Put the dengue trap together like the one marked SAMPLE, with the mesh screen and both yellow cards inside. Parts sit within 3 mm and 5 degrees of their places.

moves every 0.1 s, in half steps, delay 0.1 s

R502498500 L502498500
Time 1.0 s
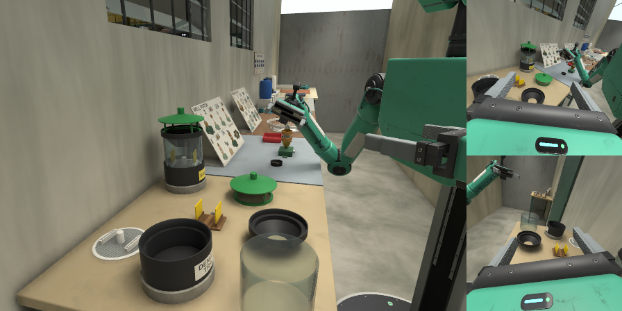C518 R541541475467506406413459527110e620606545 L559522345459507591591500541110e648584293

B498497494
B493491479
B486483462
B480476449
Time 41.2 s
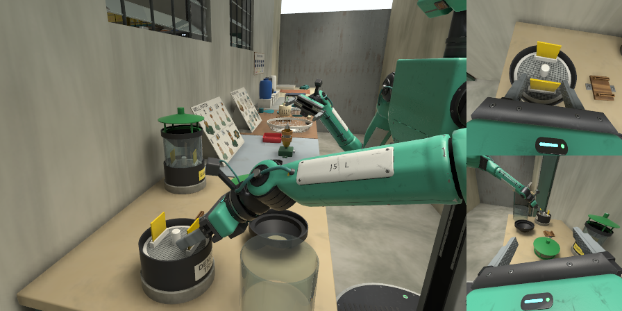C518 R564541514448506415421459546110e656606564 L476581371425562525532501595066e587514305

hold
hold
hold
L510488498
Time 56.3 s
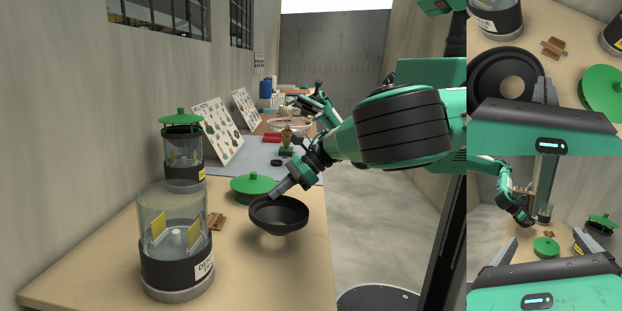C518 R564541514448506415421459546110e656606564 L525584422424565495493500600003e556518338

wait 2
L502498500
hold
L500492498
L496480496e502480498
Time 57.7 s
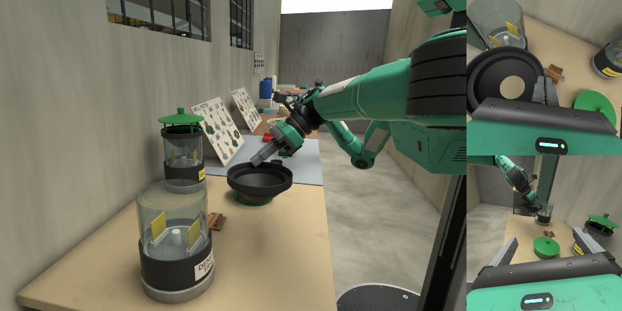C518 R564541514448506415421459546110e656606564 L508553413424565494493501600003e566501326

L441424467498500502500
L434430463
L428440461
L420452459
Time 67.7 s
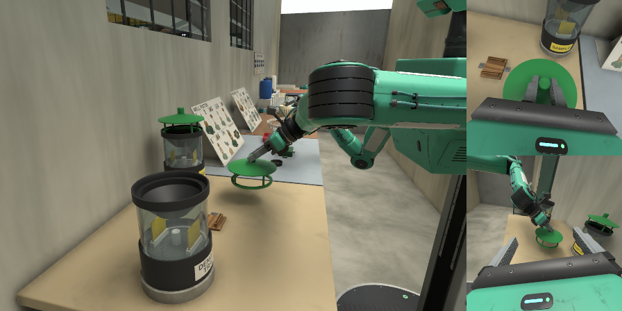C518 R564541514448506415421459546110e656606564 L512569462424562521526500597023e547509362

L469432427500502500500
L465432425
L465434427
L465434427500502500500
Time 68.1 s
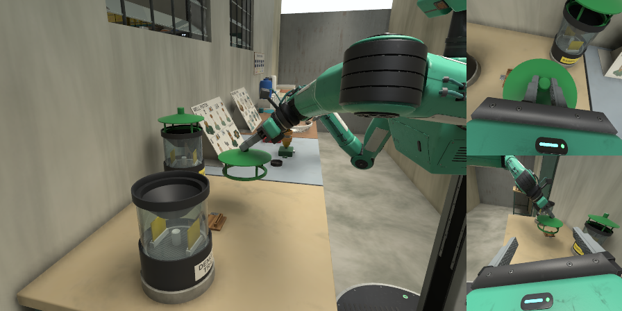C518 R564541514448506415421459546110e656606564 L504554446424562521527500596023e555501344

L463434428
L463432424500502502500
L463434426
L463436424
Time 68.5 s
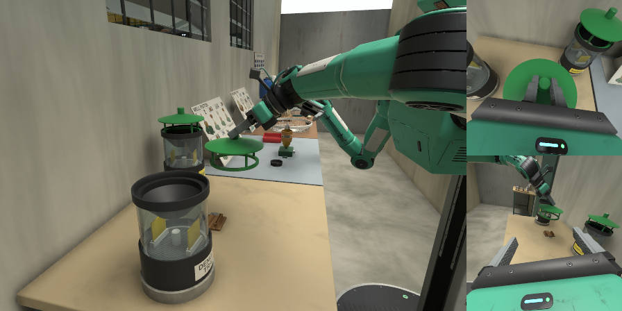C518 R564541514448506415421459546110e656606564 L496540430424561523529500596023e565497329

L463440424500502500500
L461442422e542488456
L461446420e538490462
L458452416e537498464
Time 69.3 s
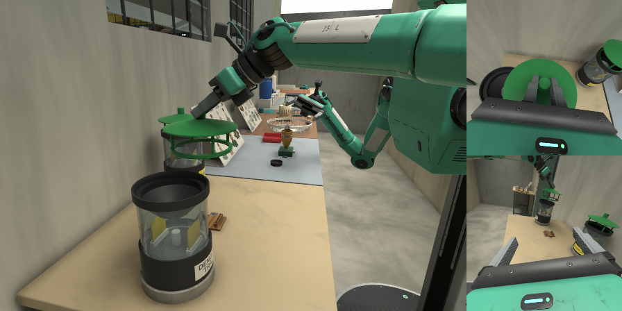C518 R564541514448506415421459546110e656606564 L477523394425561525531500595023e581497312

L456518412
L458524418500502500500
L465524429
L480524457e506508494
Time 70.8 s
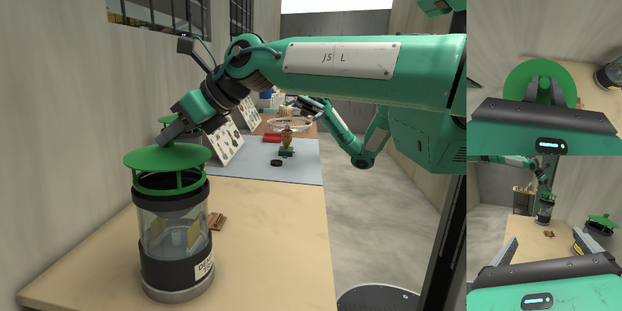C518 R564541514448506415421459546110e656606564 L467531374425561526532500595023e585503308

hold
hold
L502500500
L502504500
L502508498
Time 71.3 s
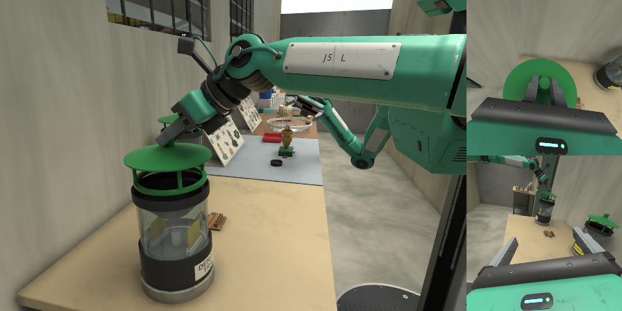C518 R564541514448506415421459546110e656606564 L467532374425561526532500595023e585503308

L504510498
L504508500
L502508502
L502508502
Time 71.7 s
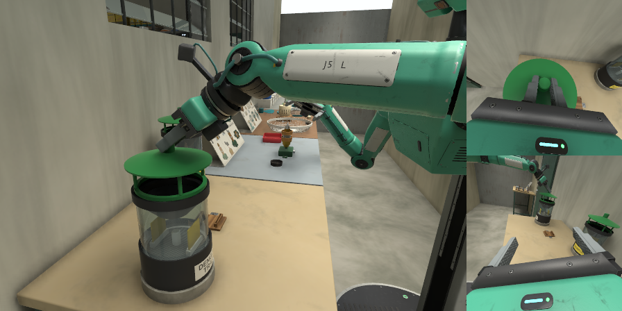C518 R564541514448506415421459546110e656606564 L467534374425561526532500595023e585504307

L502508502
L504510500
L504508500
L502502500498502500500
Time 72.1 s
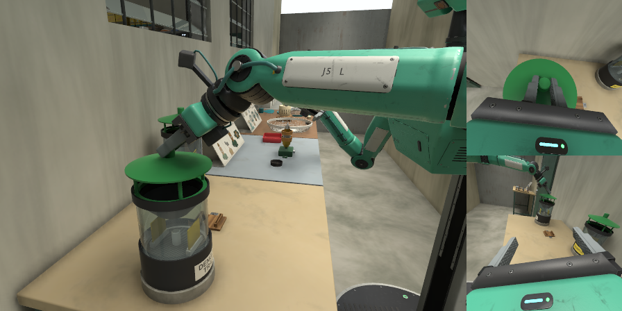C518 R564541514448506415421459546110e656606564 L467537374425561526532500595023e585505307

L502498502
L502498502500500500500
hold
hold
L502498500500500500525
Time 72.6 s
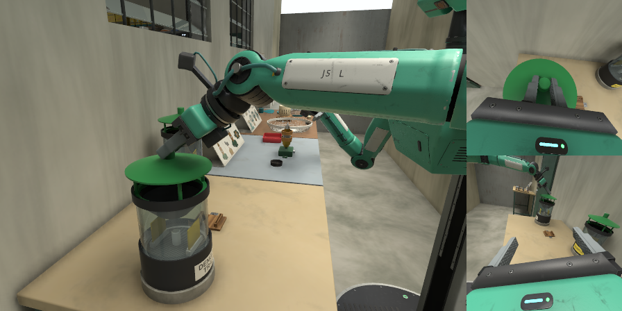C518 R564541514448506415421459546110e656606564 L467537374425561526533500594023e585505307

hold
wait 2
L504496502
hold
hold
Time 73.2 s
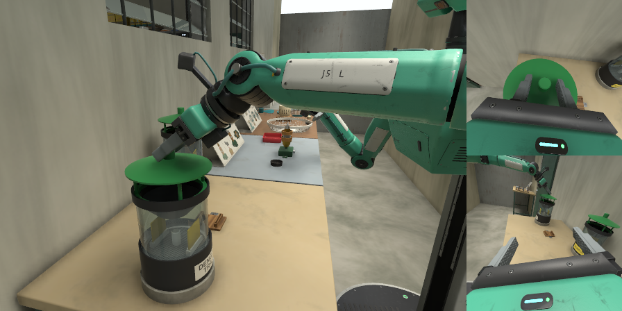C518 R564541514448506415421459546110e656606564 L467537374425561526533500594048e585505307

hold
L512488497
L522478493
L536462488
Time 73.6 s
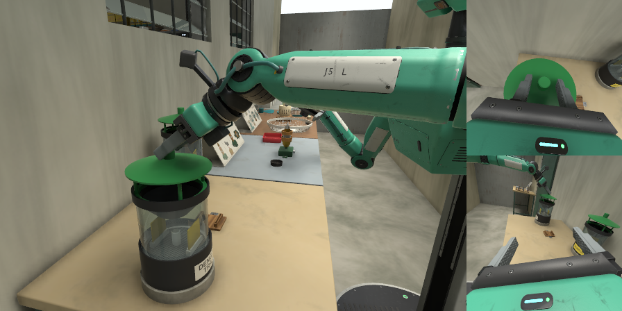C518 R563541514448506415421459546110e656606564 L469535373425561526533500595048e587505306

L549452484500500500522
L565442479
L577442475
L579444475
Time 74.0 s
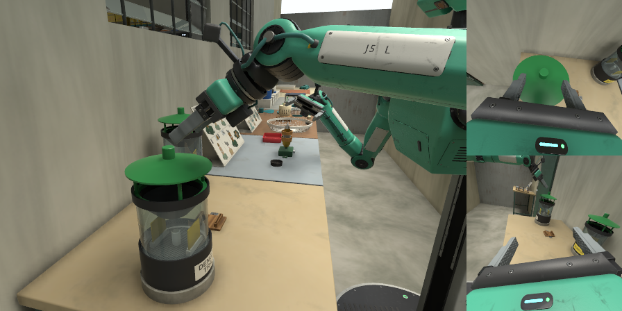C518 R564541514448506415421459546110e656606564 L482524369425561526532500595070e597505300

L573448475e553504474
L555462482
L536476490
L518488497
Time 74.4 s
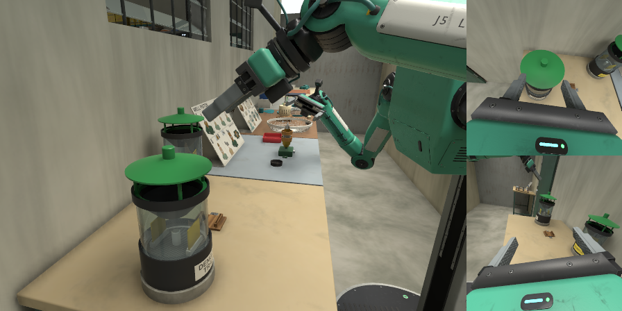C518 R564541514448506415421459546110e656606564 L494516365425561526533500595070e606507296

hold
hold
hold
hold
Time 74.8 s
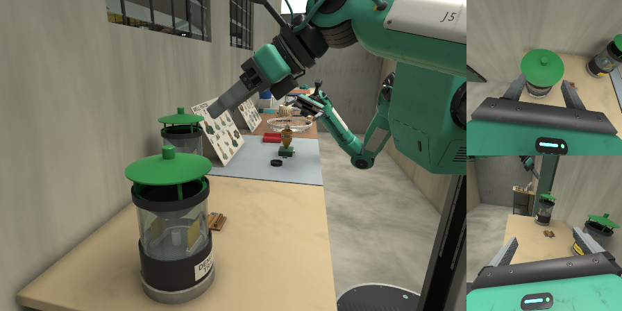C518 R564541514448506415421459546110e656606564 L495515364425561526533500595070e606507296

hold
hold
hold
hold
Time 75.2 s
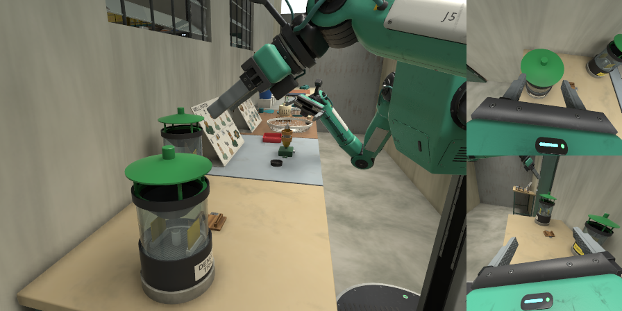C518 R564541514448506415421459546110e656606564 L495515364425561526533500595070e606507296

hold
hold
hold
hold
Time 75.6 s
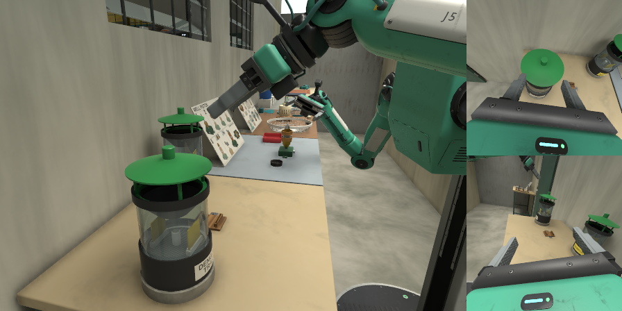C518 R564541514448506415421459546110e656606564 L495515364425561526533500595070e606507296

done
